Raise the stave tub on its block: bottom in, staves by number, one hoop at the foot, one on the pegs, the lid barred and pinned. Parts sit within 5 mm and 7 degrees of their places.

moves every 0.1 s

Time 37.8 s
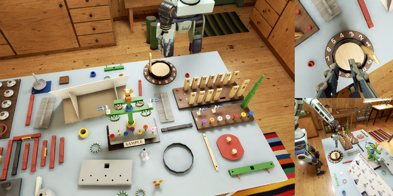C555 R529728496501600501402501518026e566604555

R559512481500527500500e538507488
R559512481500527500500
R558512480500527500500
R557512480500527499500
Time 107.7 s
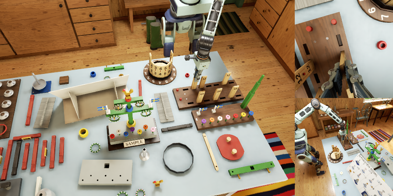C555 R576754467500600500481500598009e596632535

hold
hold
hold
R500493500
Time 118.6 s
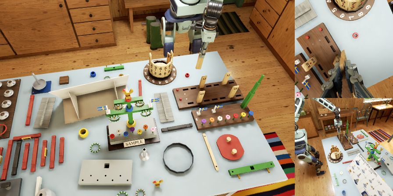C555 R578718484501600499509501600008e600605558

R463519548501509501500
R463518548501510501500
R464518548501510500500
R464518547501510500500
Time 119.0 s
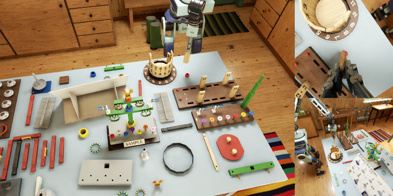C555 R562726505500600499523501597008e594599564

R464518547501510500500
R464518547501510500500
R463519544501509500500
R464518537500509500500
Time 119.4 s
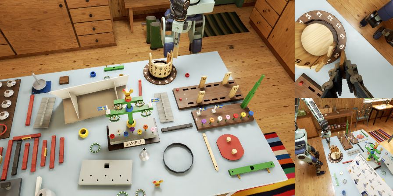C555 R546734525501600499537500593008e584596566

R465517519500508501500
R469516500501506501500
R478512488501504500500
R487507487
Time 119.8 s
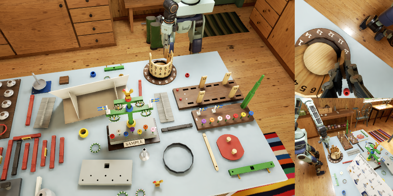C555 R532741528501600500546500589008e576601558

R495502493
R499500497
hold
hold
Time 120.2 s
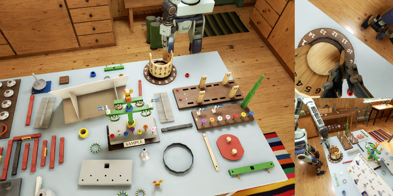C555 R531741526500600500547500589008e576602556

R500503498
R500506496
R500508495500501500500
R500509495
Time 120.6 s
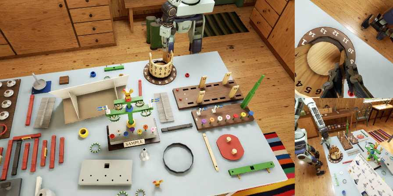C555 R531744525500600500547500588008e575604554

R500509497
R500510499
R500512500499500500500
R500513500
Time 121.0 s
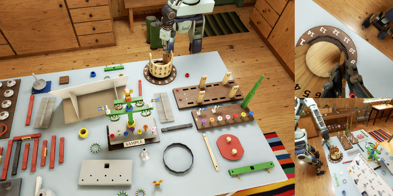C555 R531748524500600499547500588008e574606552

R500512501
R501510500
R500505500
R500503500500500500510
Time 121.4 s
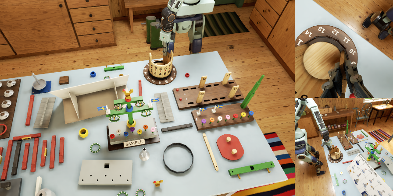C555 R531752524500600499547501588008e572608550

R500503500500500500509
hold
hold
hold
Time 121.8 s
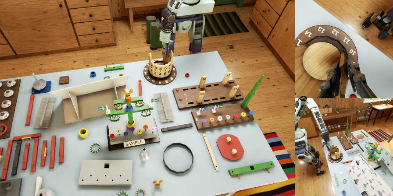C555 R531752524500600499547501588018e572609549

hold
R500493500500500500508
R500483500
R500468500
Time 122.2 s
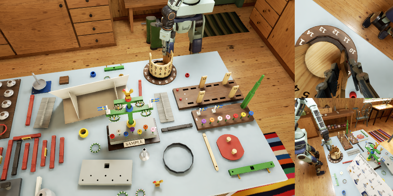C555 R531747524500600499547501588026e573607551

R500455500
R504450498501499501500
R511453495501498501500
R524470488501495500500
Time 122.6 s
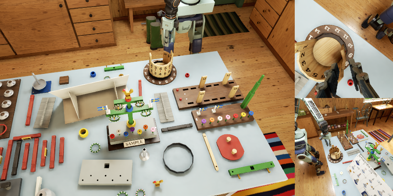C555 R535727522500600499545501589026e581597564

R537488481500492500500
R548502476500490500500
R554509474501489500500e526508494
R556512473501489500500e527511491
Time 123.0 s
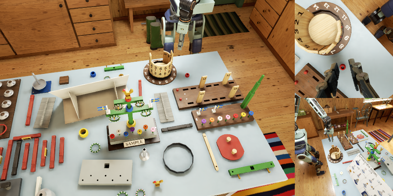C555 R556728512499600500531500595026e590597566

R556511472500489499500e524511492
R555511473499489499500
R555511474499489499500
R555511474500489499500
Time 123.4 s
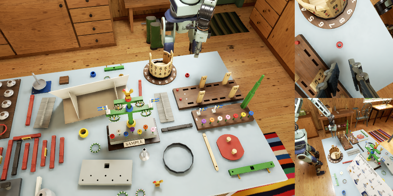C555 R580733500500600500515500599026e601603562

R555511474500489499500
R555512473499489499500
R555511473499489500500
R555511473499489500500
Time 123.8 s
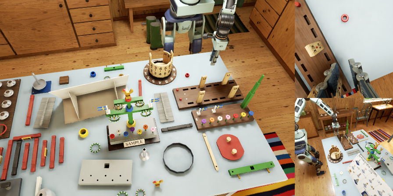C555 R604738488500600500498500600026e611612557

R554511474499489499500
R549510476499490499500
R544509478500491499500
R532507484500494500500
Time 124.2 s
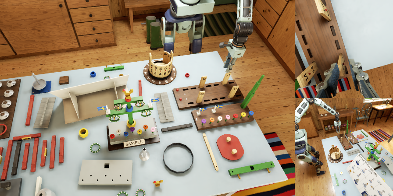C555 R625743478500600501483499599026e619623552

R519505491500497500500
R508502496
hold
hold
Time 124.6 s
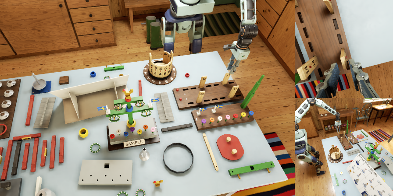C555 R628743477500600501482499598026e621627550

hold
hold
R499500500500499500500
R499502500
R499507500
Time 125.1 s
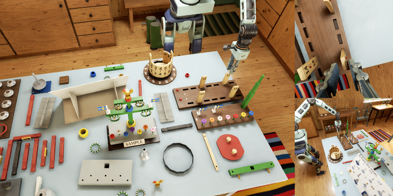C555 R628744477500600501481499598026e621627550

R499514500499500500500
R499520500
R500520500
R500515499
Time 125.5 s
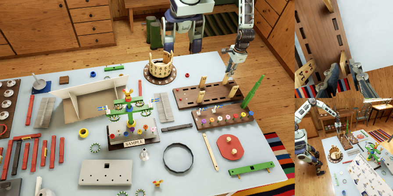C555 R628751477500600500481500598026e622630548

R500509500
hold
hold
R500500500500500500474
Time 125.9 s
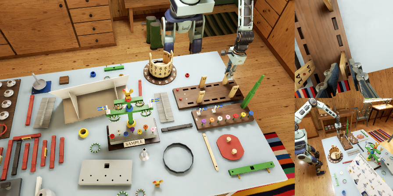C555 R628753477500600500481500598026e622631548

hold
hold
hold
hold
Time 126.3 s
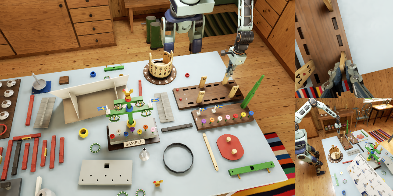C555 R628754477500600500481500598009e622631548

hold
hold
hold
R500492500
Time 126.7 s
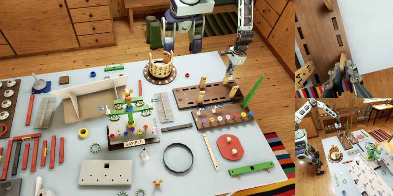C555 R628754477500600500481500598008e622631548

R500484501
R499475505
R498472511
R493480526501502500500
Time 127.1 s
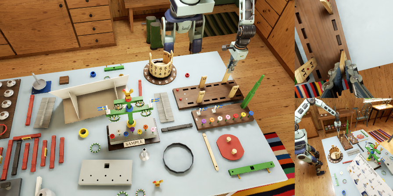C555 R627744479500600499481501598008e621624552

R485492538
R471498539500502500500
R456498534500503501500e486475515
R447498530501504500500e481479509
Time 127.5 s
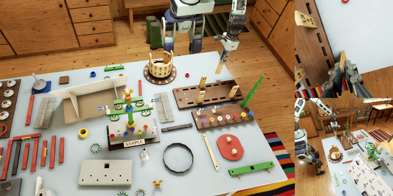C555 R615741495500600499485501599008e616612560

R445498528501504500500e476481506
R444498527501503501500
R445498526501503501500
R445498526501503501500
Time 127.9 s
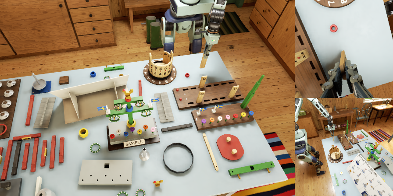C555 R591741507500600499490501600008e605604563

R444498527501503500500
R444498527500503500500
R445498527500503501500
R444498527501503501500
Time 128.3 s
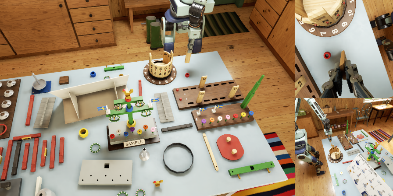C555 R566740519500600499495501600008e591598564

R445498527501503501500
R443498528501503501500
R444498526500503501500
R446499523500503500500
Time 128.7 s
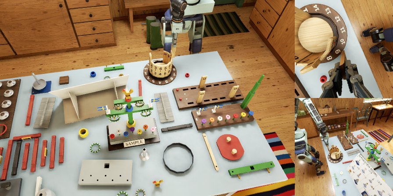C555 R542739531500600500499500600008e577596565

R449500518500503500500
R459503502
R472507486501502501500
R485507479
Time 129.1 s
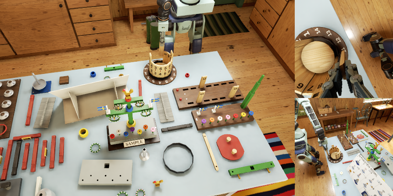C555 R524740532501600500503500600008e567599561

R494505482
R499502490
hold
hold
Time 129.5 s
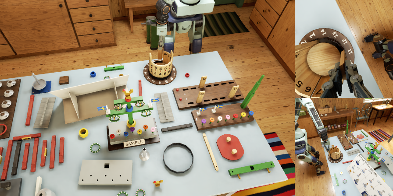C555 R522742528500600500503500600008e567602557

hold
R500502498499501499500
R501506497
R502508496
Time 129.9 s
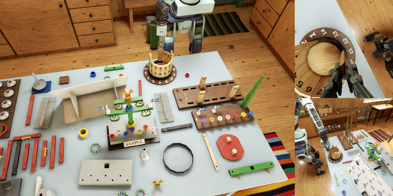C555 R523743527501600499504501600008e566603557

R502509496
R501510498
R501510499
R501511500
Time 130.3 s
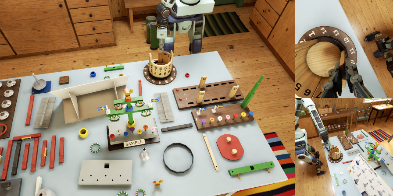C555 R523747526501600499504501600008e565605554

R500513500
R500512500
R500509500
R500505501
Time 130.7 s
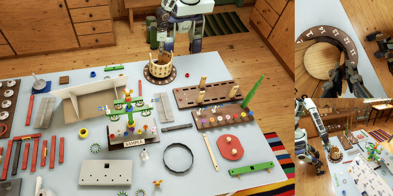C555 R523752526501600499504501600008e563608552

R500502500500500500510
R500502500500500500509
hold
hold
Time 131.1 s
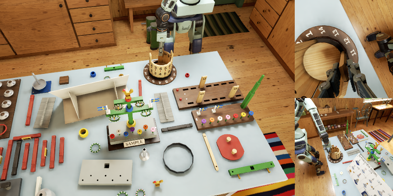C555 R523753526501600499504501600018e562608551

hold
hold
hold
R500492500500500500508
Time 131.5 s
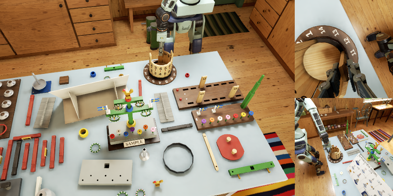C555 R523752526501600499504501600018e562608551

R500483500
R500470501
R500458500
R502451497
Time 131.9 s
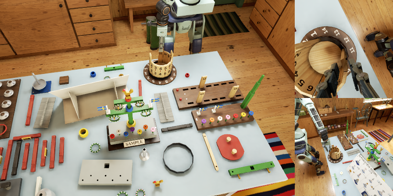C555 R523740526501600499504501600026e567601559

R505453492
R512469481501499500500
R521486468501497500500
R528500458501496500500
